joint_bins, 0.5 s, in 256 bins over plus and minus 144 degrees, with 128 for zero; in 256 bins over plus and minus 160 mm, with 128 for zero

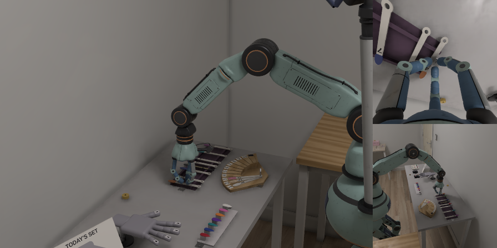R joints -6 50 79 3 43 -90, 569 78 817, -1 5 -100, -7 100 5, 13, tips 0 -15 146, 12 7 146, -12 7 146. Torso joints 282. Base. Camera -230 1511 1753, 44 -80 -40, -88 -47 -3

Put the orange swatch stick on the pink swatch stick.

128 129 128 128 128 128 22 128 128 128 128 128 128 128 128 128 128 128 128 128
